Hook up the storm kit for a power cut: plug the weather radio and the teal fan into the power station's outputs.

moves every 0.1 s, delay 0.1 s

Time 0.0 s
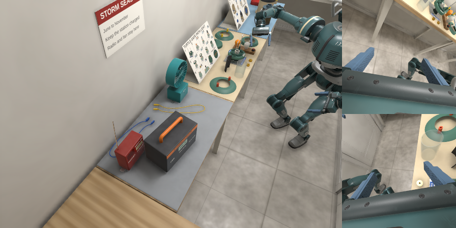C548 R661717607497566425402513516110e714696702 L706731479450562561551465578110e803723455

hold
R500499500 L500499500
R500495500e500495500 L500495500e500495500
R500489500e500489500 L500490500e500489500
R500485500e500483500 L500485500e500484500
R500481500e500481500 L500481500e500481500
R500477500e499480500 L500476500e499479500
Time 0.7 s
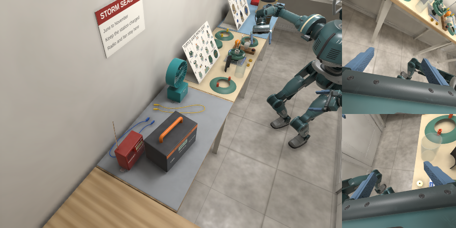C548 R661712607497566425402513515110e714692702 L706727479450562561551465578110e803719455

R500475500e499480499 L500474500e499478499
R500477500e499481500 L500478500e500479500
R500478500e499481500 L500479500e500479500
R500479500e500479500 L500478500e500479500
R500479500e500478500 L500478500e500479500
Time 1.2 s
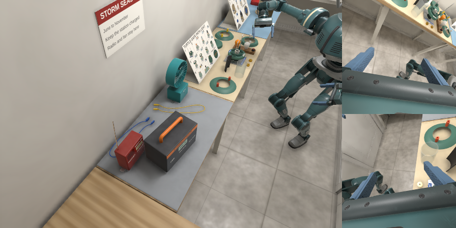C548 R661698608497566425402514516110e713679702 L706713479450562561551465578110e803704455

R500480500e500478500 L500480500e500479500
R500480500e500479500 L500480500e500479500
R500479500e500480500 L500480500e500479500
R500480500e500479500 L500480500e500480500
R500480500e500479500 L500480500e500480500
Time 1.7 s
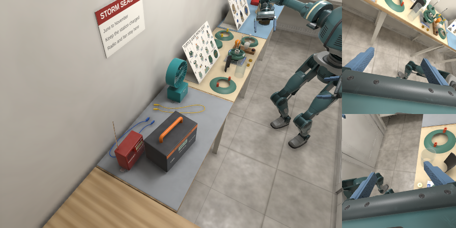C548 R661687608497566425402514516110e713667702 L706701479450562561551465578110e803693455

R500479500e500480500 L500479500e500480500
R500481500e500480500 L500480500e500480500
R500481500e500480500 L500481500e500480500
R500479500e500480500 L500480500e500480500
R500480500e500480500 L500480500e500480500
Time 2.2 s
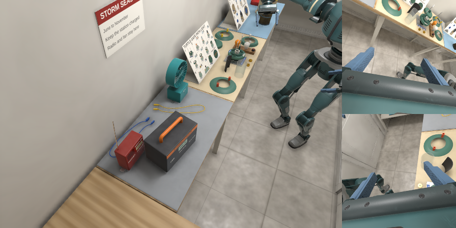C548 R661677608497566425402513515110e713658702 L706691479450562561551465578110e803684455

R500481500e500480500 L500480500e500480500
R500481500e500480500 L500481500e500480500
R500480500e500480500 L500481500e500480500
R500481500e500480500 L500482500e500481500
R500484500e501480500 L500484500e501482501
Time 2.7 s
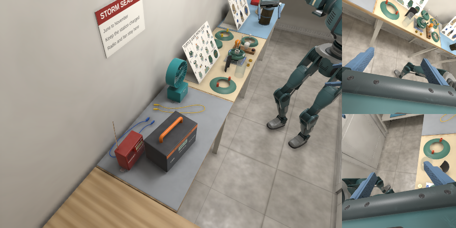C548 R661666608497566425402513515110e713647702 L706680479450562561551465578110e803673455

R500489500e502482501 L500488500e501485501
R500495500e501489501 L500494500e501491500
hold
hold
R500499500
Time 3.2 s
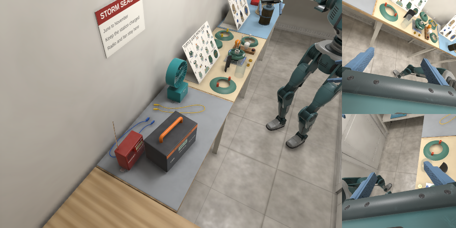C548 R661661608497566425402513515110e714640702 L706675479450562561551465578110e803667455

hold
hold
B501501500
B504503500
B509505499
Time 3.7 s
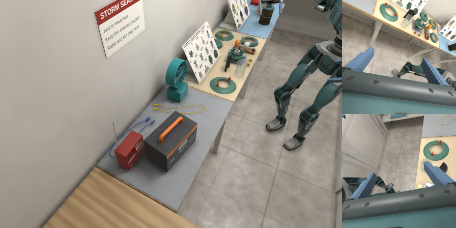C548 R661661607497566425402513516110e714640702 L706675479450562561551465578110e803667455

B514508498
B518512498
B523515498
B527517498
B531520497
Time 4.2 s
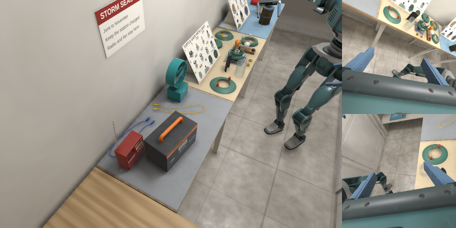C548 R654661599496566425402513516110e709640694 L699675470450562561552465578110e797667447

B534522497
B538525496
B542527496
B545529496
B548531495
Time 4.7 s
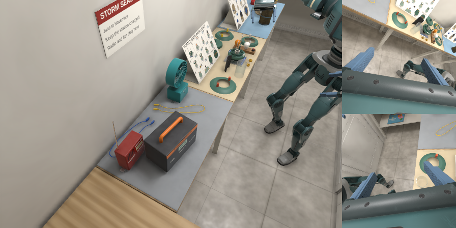C548 R640661580495566425402513518110e697640676 L683675451451562562553465577110e782667427

B551532495
B553534495
B555535495
B557536494
B559537494
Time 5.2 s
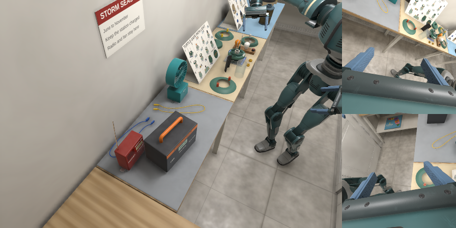C548 R621661555494566425403513519110e679640650 L660675424452562563555465576110e759667400

B559538495
B560539495
B560538494
B561539494
B560538494
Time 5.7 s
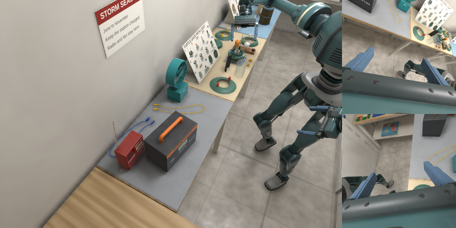C548 R597661526492566425403513522110e658640620 L634675395454562564556465575110e733667368

B560538494
B558537494
B557537495
B555535495
B553534495
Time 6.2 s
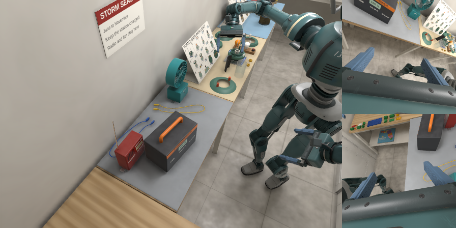C548 R574661498491566425404513524110e637640591 L608675366455562565558465574110e706667337

B551533495
B548530495
B545528496
B542527496
B538525496
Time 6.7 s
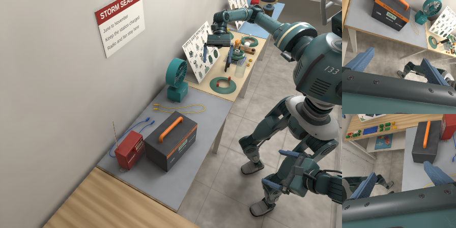C548 R554661476490566425404513525110e618640567 L586675344456562565559465573110e682667312

B535522496
B531519497
B526517498
B522515498
B518512498
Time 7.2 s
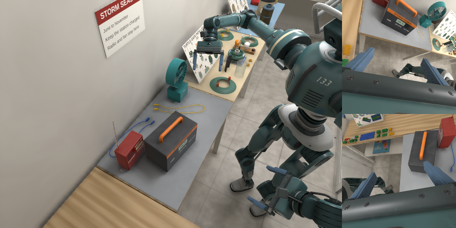C548 R541661462489566426405514526110e605640551 L571675329457562566560465572110e666667295

B513508499
B508505500
B504503500
hold
hold
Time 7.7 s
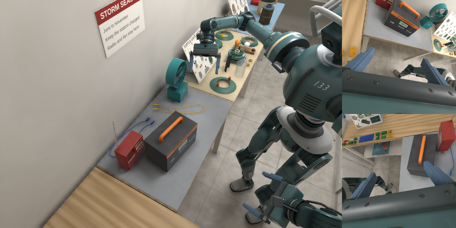C548 R537661457488566426405513527110e601640545 L567675324457562566560465572110e661667289

hold
hold
hold
R500504501502495504460
R501510504505490509460
R501515506508485513460
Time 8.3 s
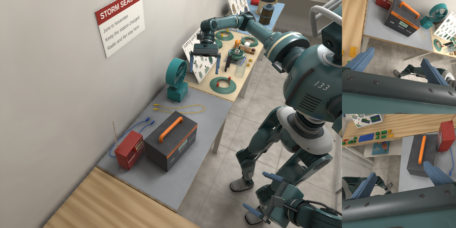C548 R537661458489566426404511524105e601640545 L567675325457562566560465572110e661667289

R501517507510481516460
R501519508511478517460
R500519508510478517460
R499519509510478516460
R499519509511478515466
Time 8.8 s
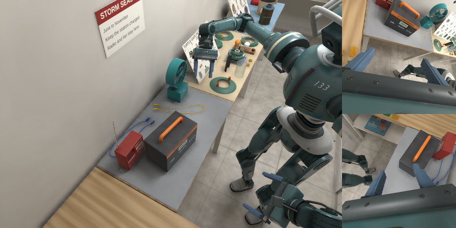C548 R538671461493576435403480488060e599642544 L567675325457562566560465572110e661667289

R498518509511477515500
R497518509511477515500
R497518510511477515500
R497518510511477514500
R496517511511476513500
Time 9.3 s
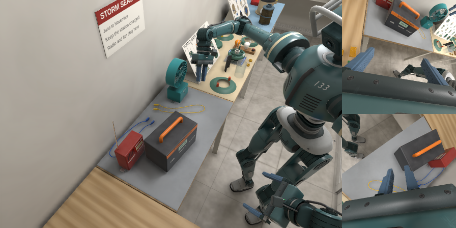C548 R537681466494586449427461444026e597645543 L567675325457562566560465572110e661667289

R494517511511476512500
R493516511511476512500
R493516511512476512500
R493515511512476511500
R492515511512475511500
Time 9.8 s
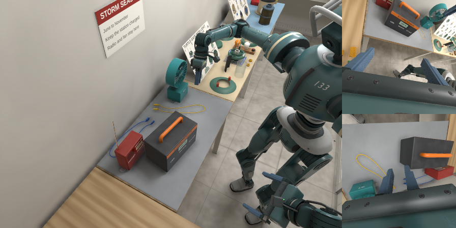C548 R534690472492593465470464412026e594649541 L567675325457562566560465572110e661667289

R490515511512475511500
R490514511512476510500
R489513511512476509500
R488513511513475509500
R488513510513475509500
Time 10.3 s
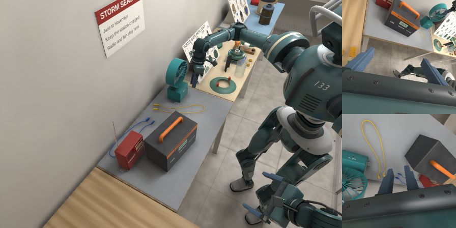C548 R528698478486597481521484403026e591652539 L567675325457562566560465572110e661667289

R488512510513475508500
R486511510513476507500
R485511510514476507500
R485512511514475507500
R485511510514475507500
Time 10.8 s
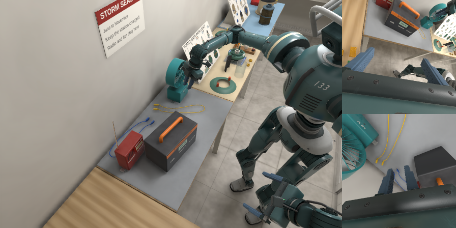C548 R521705484476597497563513424026e589656537 L567675325457562566560465572110e661667289

R483510508515475506500
R482510507515476505500
R481510506515476505500e494501496
R481511506515476505500e494502495
R480510505516476504500
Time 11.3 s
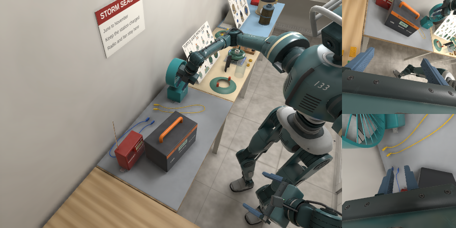C548 R512712488464593509587537468026e587658535 L567675325457562566560465572110e661667289

R480510504516476503500
R478509502516476503500
R477510501517476502500
R476511498518477502500
R475514495518477502500
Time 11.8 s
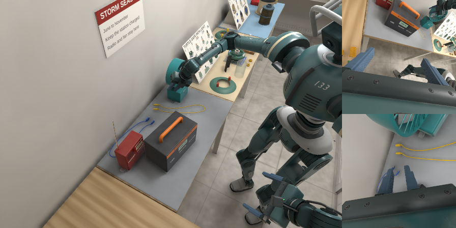C548 R500717490452586517587544523026e582661531 L567675325457562566560465572110e661667289

R474523493518477500500
R473532494518478499500
R475539502519478499500
R477545512519478499500
R478547519519478498500
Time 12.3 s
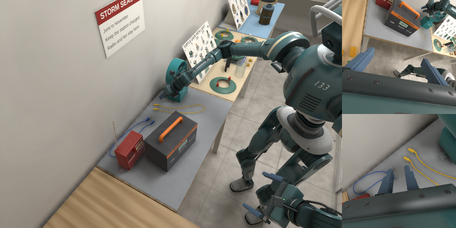C548 R486732488443579523566527570026e575669520 L567675324457562566560465572110e661667289

R479546522519479497500
R486535523514485497500
R493522521509491498500
R498510513504496499500
hold
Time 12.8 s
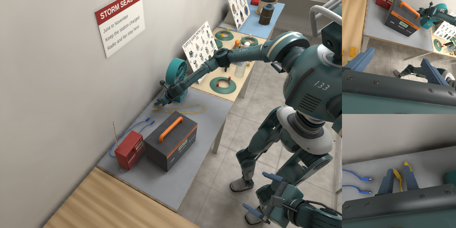C548 R477752500439575526540501592026e572675511 L567675325457562566560465572110e661666289

hold
R500500500
R501500498500499500500
R504497486500495500500
R507496477500491500500
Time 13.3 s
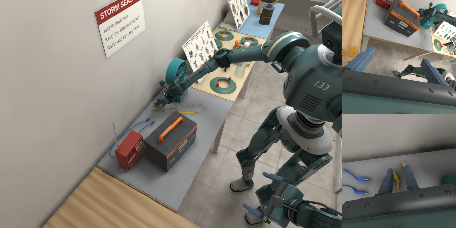C548 R478753498438575524536500593026e572675512 L567675325457562566560465572110e661667289

R503501487500491500500
R497508503500495500500
R495511506500498500500
R496511501
R497509499
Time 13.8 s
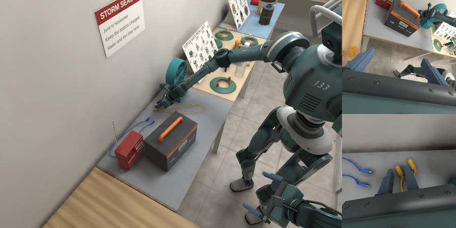C548 R477756496436574518527500596026e572676512 L567675325457562566560465572110e661667289

R498508499
R498507500
R498506499
hold
hold
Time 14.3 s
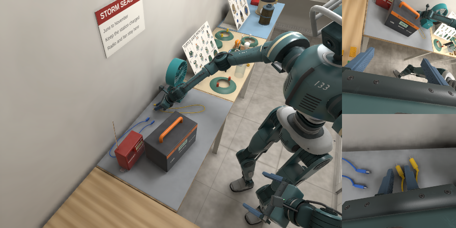C548 R476760495436574518527500596026e571678508 L567675325457562566560465572110e661667289

hold
R499501500
R499504500
R498505499
R499505499
R498505499
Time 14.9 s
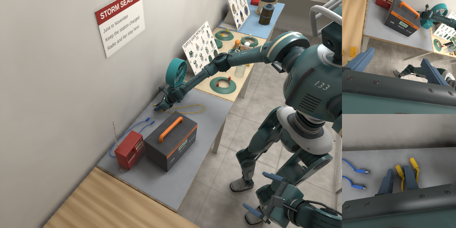C548 R476761495436574518527500596026e571679506 L567675325457562566560465572110e661667289

R498506500
R498505499
R499503500
hold
hold
